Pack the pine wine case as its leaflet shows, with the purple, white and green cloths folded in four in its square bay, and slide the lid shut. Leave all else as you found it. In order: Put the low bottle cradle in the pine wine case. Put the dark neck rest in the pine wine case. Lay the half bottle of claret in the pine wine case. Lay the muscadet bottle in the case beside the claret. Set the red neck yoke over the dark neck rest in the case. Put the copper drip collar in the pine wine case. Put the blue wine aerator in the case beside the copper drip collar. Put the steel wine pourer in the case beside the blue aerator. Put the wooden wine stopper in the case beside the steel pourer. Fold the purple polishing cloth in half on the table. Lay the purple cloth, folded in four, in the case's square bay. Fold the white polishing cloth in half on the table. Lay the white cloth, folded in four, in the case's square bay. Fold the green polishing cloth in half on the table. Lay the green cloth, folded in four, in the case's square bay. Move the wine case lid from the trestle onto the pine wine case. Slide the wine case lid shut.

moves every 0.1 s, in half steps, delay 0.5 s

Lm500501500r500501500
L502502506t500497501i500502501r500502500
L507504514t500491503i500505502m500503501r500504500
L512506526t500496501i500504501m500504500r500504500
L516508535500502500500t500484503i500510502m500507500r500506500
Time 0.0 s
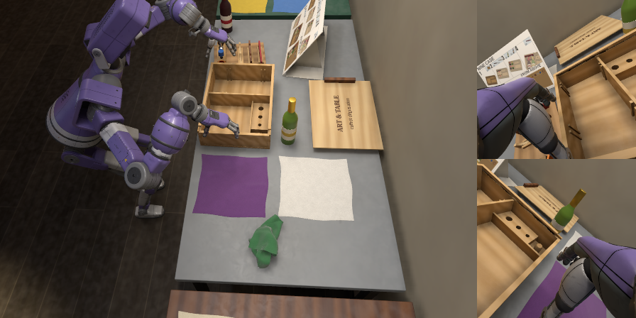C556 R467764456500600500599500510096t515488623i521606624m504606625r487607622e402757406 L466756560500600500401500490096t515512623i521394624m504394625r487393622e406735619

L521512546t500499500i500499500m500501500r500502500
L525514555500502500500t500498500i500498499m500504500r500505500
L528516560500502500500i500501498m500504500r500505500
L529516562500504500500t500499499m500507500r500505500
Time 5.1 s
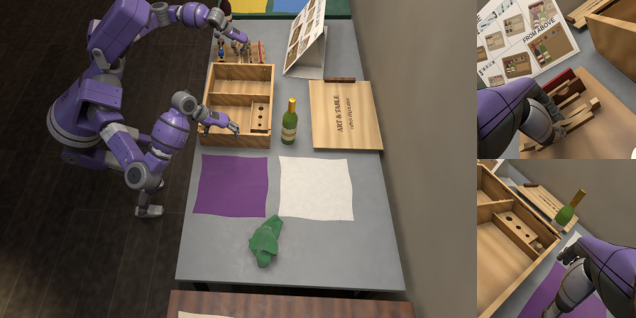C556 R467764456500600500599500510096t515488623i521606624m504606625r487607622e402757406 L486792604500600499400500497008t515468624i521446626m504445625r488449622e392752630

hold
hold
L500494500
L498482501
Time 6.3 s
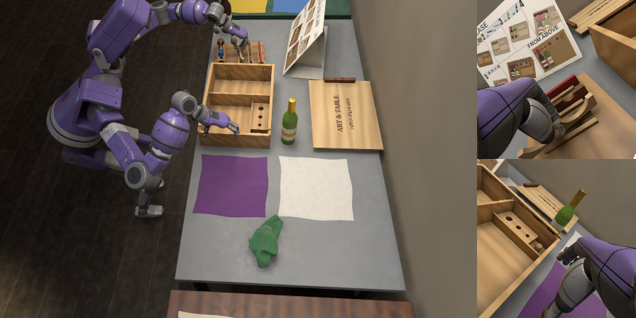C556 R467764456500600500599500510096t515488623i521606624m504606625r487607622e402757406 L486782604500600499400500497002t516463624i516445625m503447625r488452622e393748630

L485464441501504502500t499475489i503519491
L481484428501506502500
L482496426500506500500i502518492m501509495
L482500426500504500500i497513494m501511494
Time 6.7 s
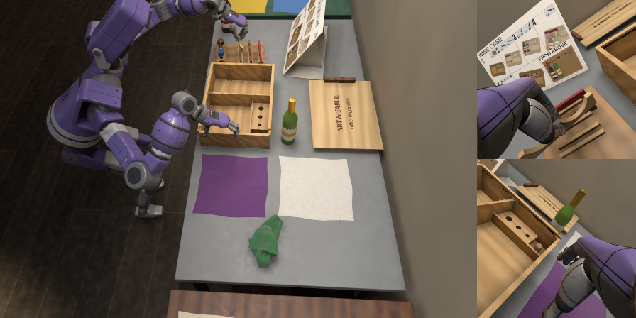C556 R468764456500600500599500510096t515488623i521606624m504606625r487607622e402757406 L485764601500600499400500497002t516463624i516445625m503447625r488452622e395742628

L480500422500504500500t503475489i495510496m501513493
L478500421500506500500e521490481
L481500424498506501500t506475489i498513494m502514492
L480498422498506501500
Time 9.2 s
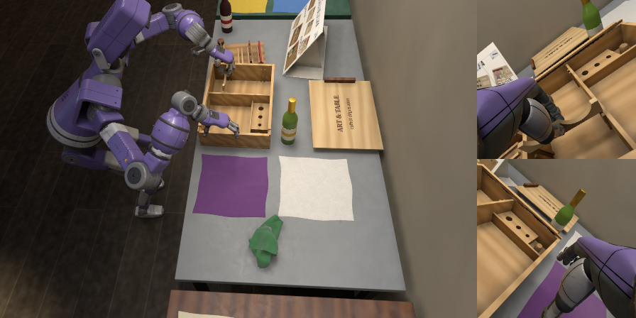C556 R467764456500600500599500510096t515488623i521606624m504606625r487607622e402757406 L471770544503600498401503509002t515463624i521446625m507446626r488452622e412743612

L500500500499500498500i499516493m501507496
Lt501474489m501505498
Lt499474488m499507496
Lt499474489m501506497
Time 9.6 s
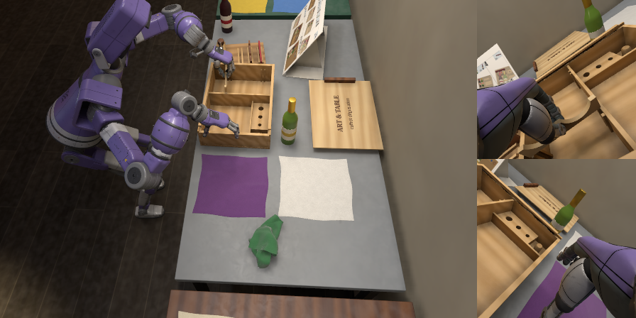C556 R467764456500600500599500510096t515488623i521606624m504606625r487607622e402757406 L471772544508600496401508508002t518463624i521445625m503449624r488452622e411745614

L500500500500504500500
L500500500501510502500
L501500502501514502500
L501500502499518503500
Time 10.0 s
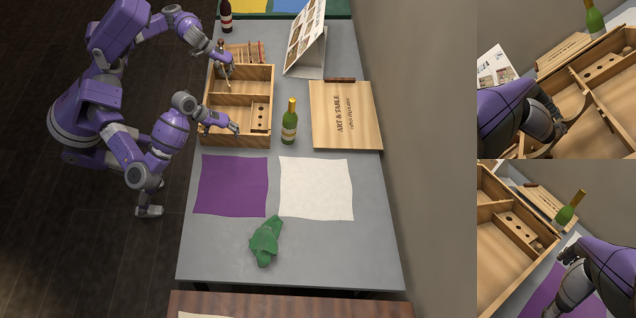C556 R467764456500600500599500510096t515488623i521606624m504606625r487607622e402757406 L471772544508600496401509508001t519463624i520445626m503449624r488452622e410745614

L501502502499524503500t499475489m500508496
L501500502499528503500
L501500502499526503500
L501500502499522503500t498475489m501507496e494496506
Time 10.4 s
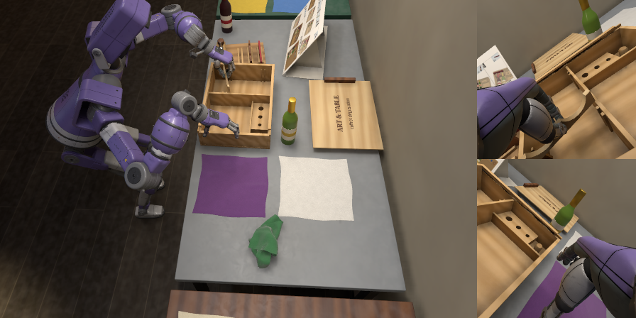C556 R467764456500600500599500510096t515488623i521606624m504606625r487607622e402757406 L471772544507600496401508515001t518463624i520445626m504449624r488452622e410745615

L500500500498516501500
L500500500498510501500
L500502500500506500500
hold
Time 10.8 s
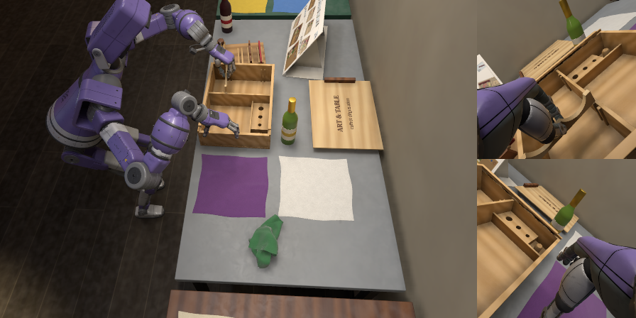C556 R467764456500600500599500510096t515488623i521606624m504606625r487607622e402757406 L471772544504600494407505535001t518463624i520445626m503449624r488452622e408746617

hold
L500500500500498500500t498475489
L500500500501496502500
L499500498503494501500
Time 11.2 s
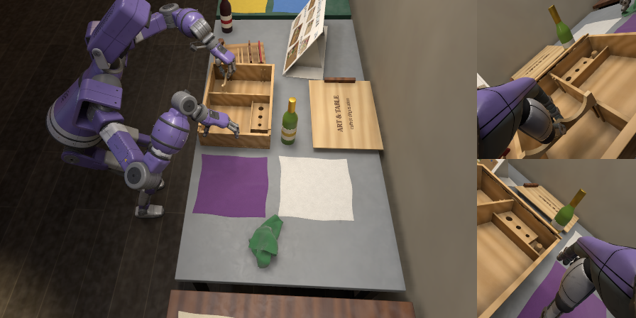C556 R467764456500600500599500510096t515488623i521606624m504606625r487607622e402757406 L471772544503600494409505542002t517463624i520445625m504448624r488452622e407746618

L499502498502492499500
L499502498502490499500
L498502501502490499500t497475489
L498500501502492499500
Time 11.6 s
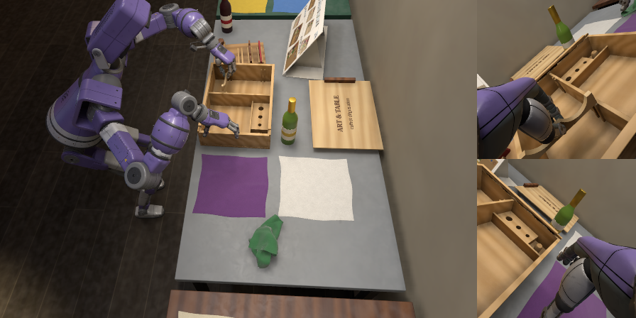C556 R467764456500600500599500510096t515488623i521606624m504606625r487607622e402757406 L471772544503600494409505541002t516463624i520445625m504448625r488452622e407746617

hold
L500500500
hold
hold
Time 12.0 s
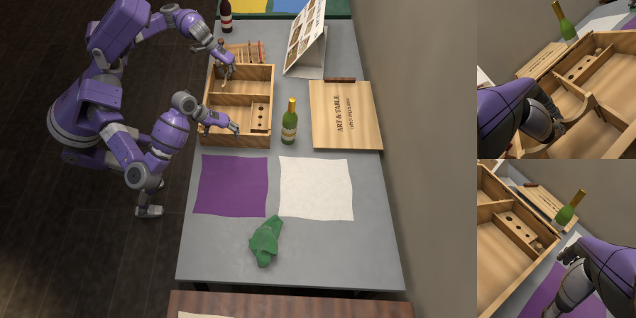C556 R467764456500600500599500510096t515488623i521606624m504606625r487607622e402757406 L471772544504600496406505534002t516463624i520445625m503447625r488452622e408746617

hold
hold
hold
hold
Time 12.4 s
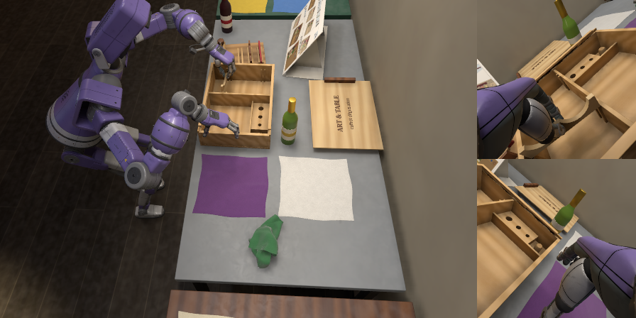C556 R467764456500600500599500510096t515488623i521606624m504606625r487607622e402757406 L471772544504600496406505533002t515463624i520445625m503446625r488452622e408745617

hold
Lm501511494
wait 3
Lm502510495
L500500500500498500500
hold
hold
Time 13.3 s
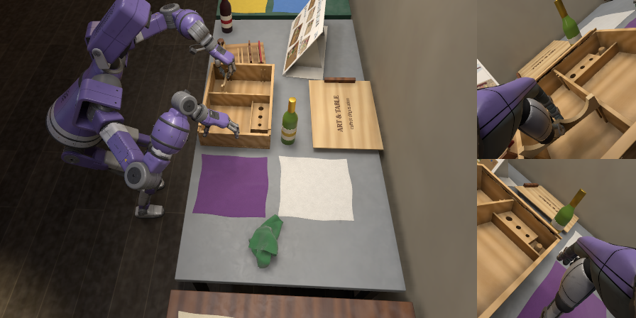C556 R467764456500600500599500510096t515488623i521606624m504606625r487607622e402757406 L471772544504600496406505533002t515463624i520445625m502447625r488452622e408745617

hold
hold
hold
Lt497476489
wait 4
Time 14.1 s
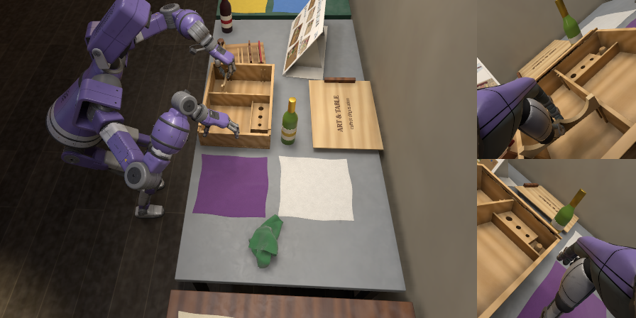C556 R467764456500600500599500510096t515488623i521606624m504606625r487607622e402757406 L471772544504600496405505532002t515463624i520445625m503446625r488452622e408745616

L500500500502498499500
L500500500502494499500
L499500498502490499500
L499500498501486497500
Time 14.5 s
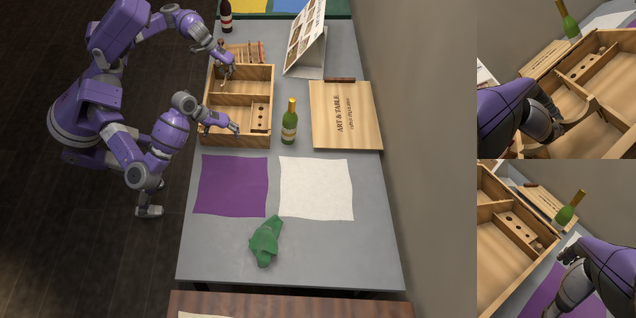C556 R467764456500600500599500510096t515488623i521606624m504606625r487607622e402757406 L471772544504600496405505532002t514463624i520445625m503446625r488452622e408745616

L501500497501484497500
L499500498501486497500
L499500498501488497500
L500500500502492499500
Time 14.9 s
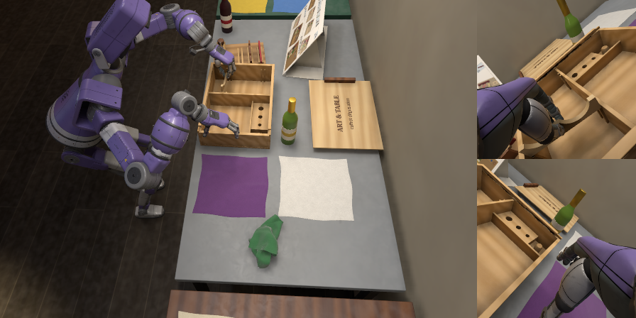C556 R467764456500600500599500510096t515488623i521606624m504606625r487607622e402757406 L471772544505600497404506528002t514463624i520446625m503446625r488452622e409745616

hold
hold
L500500500499498498500
L500500500499496498500
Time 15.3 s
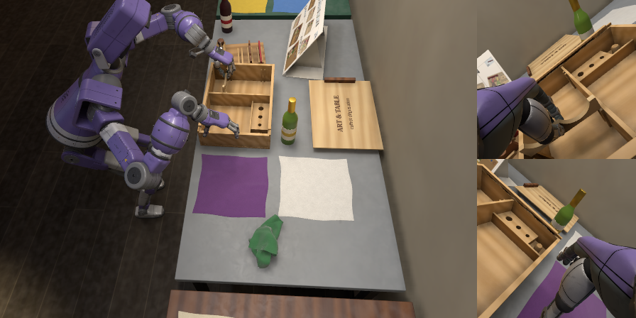C556 R467764456500600500599500510096t515488623i521606624m504606625r487607622e402757406 L471772544508600498402508517002t514463624i520446625m503446625r488452622e410745615

hold
L500502500
L500506500
L500508500
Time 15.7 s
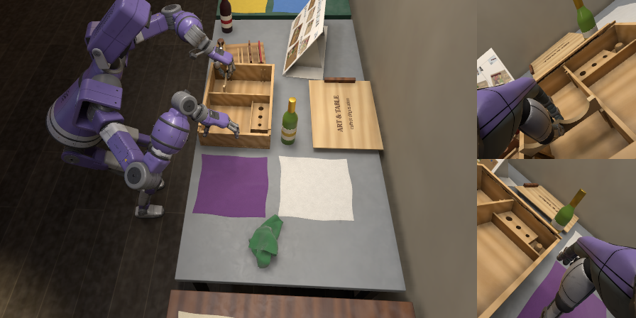C556 R467764456500600500599500510096t515488623i521606624m504606625r487607622e402757406 L471772544508600499402508515002t514463624i520446625m503446625r488452622e410745614

L500508500i500515494m502511494
L500508500
L500510500
L500508500
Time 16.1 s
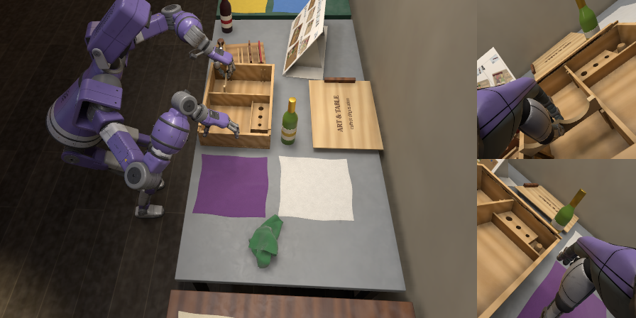C556 R467764456500600500599500510096t515488623i521606624m504606625r487607622e402757406 L471773544508600499401508514002t514463624i520446625m503446625r488452622e410745614

L500504500
hold
hold
L500504500
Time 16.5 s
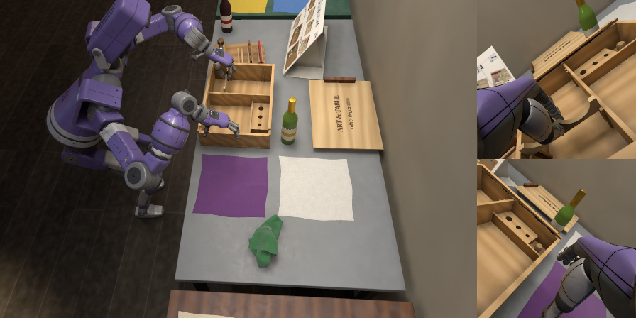C556 R467764456500600500599500510096t515488623i521606624m504606625r487607622e402757406 L471775544508600499401508514002t514463624i520446626m503446625r488452622e410747614

L500510500
L500514500e498500504
L500518500
L500522500
L500528500
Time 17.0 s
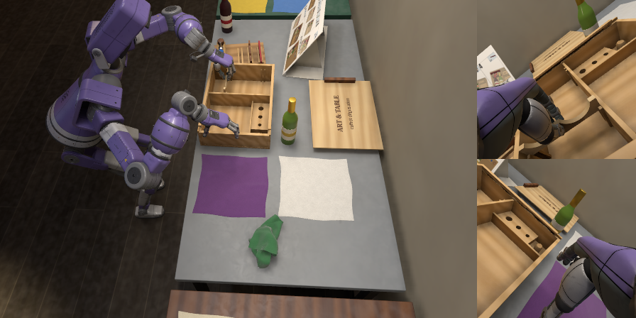C556 R467764456500600500599500510096t515488623i521606624m504606625r487607622e402757406 L471776544508600499401508514002t514463624i520446626m503446625r488452622e410747614

L500528500
L500530500
L500530500
L500528500
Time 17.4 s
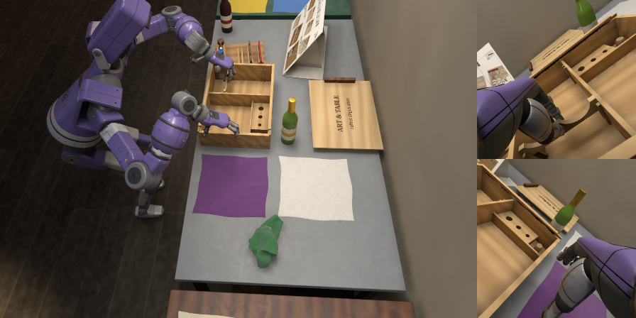C556 R467764456500600500599500510096t515488623i521606624m504606625r487607622e403757406 L471780544508600499401508514002t514463624i520446626m503446625r488452622e409748615

L500524500
L500520500
L500516500
L500510500t499475489m502512493
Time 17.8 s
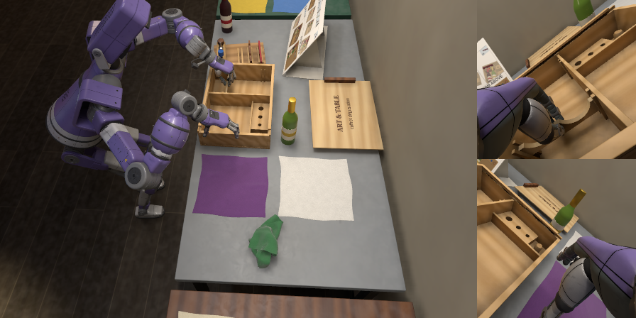C556 R467764456500600500599500510096t515488623i521606624m504606625r487607622e403757406 L471786544508600499401508514002t514463624i520446626m503446625r488452622e409752615

L500506500
hold
hold
hold
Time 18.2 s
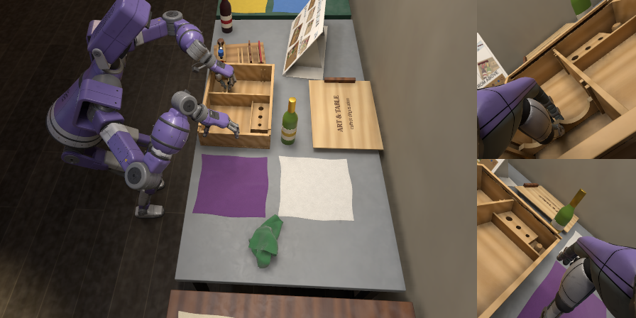C556 R467764456500600500599500510096t515488623i521606624m504606625r487607622e403757406 L471791544508600499401508514002t514463624i520446626m503446625r488452622e408754615

Lt499487496i500507498m500507497
Lt500501500i500501500m500501500
Li500499500m500499500r500499500
Lt500501500i500498500m500498500r500498500
Lt500501499i500497499m500497499r500497500
Lt500502500i500497500m500497500r500496500
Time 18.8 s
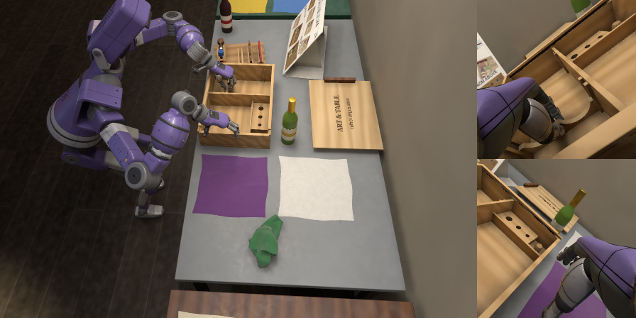C556 R467764456500600500599500510096t515488623i521606624m504606625r487607622e403757406 L471792544508600499401508514002t514463624i520446626m504446625r488452622e408755615

Lt500507500i500492500m500492500r500491500
Lt500505500r500486500
Lt501503500r500490500
Li501498500r500493500
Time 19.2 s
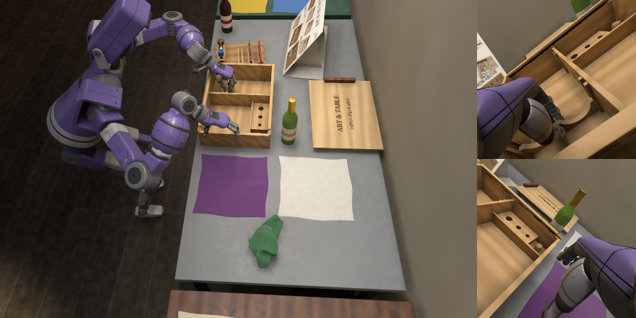C556 R467764456500600500599500510096t515488623i521606624m504606625r487607622e403757406 L471792544508600499401508514007t514466624i520444626m504444625r488451622e408755615

hold
hold
L500480500
L501458502t500502500i500499499m500498500r500498500e502472503
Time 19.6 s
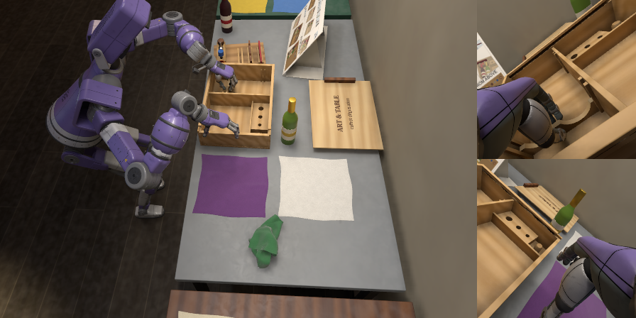C556 R467764456500600500599500510096t515488623i521606624m504606625r487607622e403757406 L471792544508600499401508514020t514471624i520436626m504437625r488439622e408755615

L506436508
L511422517t500503500i500497500m500497500r500497500
L515414519m500497500r500497500
L518416519t500503500i500496500m500497500r500497500
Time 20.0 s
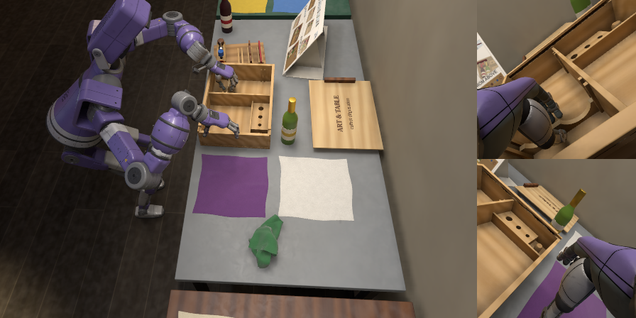C556 R467764456500600500599500510096t515488623i521606624m504606625r487607622e403757406 L471791544508600499401508514020t515471624i521435626m504436625r488435622e408754615

L513434516
L509452513
L504476507
L501492502
